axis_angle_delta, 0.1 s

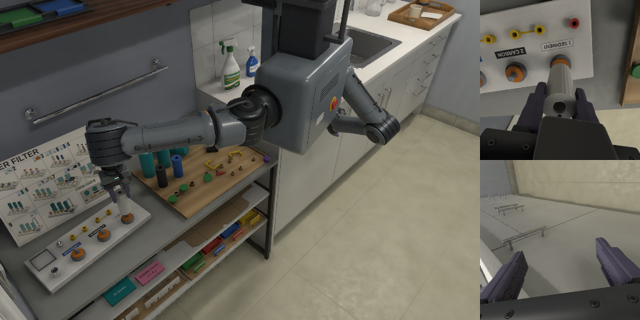R 18 -593 66, -4 -71 -70, -2 70 -71, 94. L 476 381 159, 0 0 -100, -45 -90 0, 39. Base. Camera -387 925 1118, 41 -64 -65, -84 -54 0

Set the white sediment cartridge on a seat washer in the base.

right position: 0.0 0.0 0.0
left position: 0.0 0.0 -0.7; rotation: -0.50 0.87 0.01 0.3; gripper: 3.5
base: 0.0 0.0 0.0
